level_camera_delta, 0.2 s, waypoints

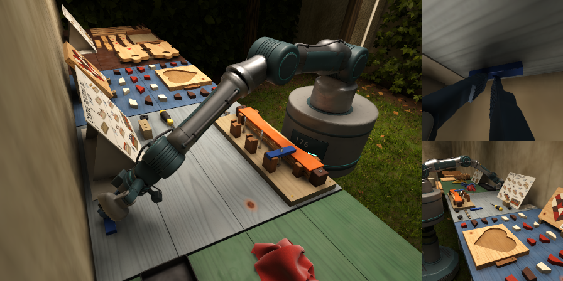R -266 566 466, -68 73 -3, -14 -17 -98, 12. Base. Camera 597, 2 58 82, 100 -3 0

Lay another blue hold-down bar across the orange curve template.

R506504503500500499500 B500500500
